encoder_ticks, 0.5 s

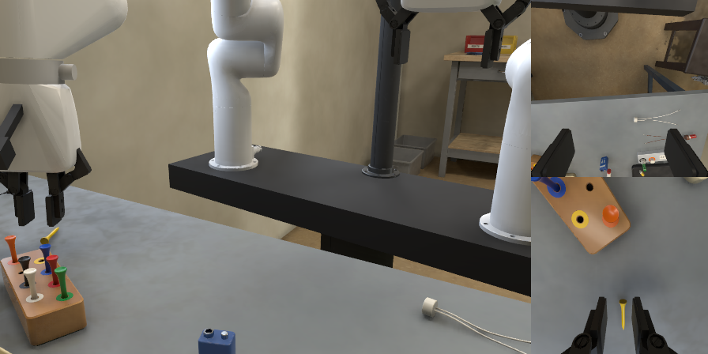R joints 43 36 -30 90 21 54 -34, 654 -123 63, 9 2 -100, 66 -75 4, 27. L joints 71 -50 -38 134 -28 89 -132, 350 259 244, 0 0 -100, -5 100 0, 89. Camera 905 435 273, -75 -59 -31, -62 79 0
2539,2463,1704,3073,2288,2661,1658,27,2853,1478,1617,3574,1726,3062,542,89

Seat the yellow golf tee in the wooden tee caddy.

2500,2505,1722,3009,2286,2736,1633,27,2853,1478,1617,3574,1727,3062,541,89
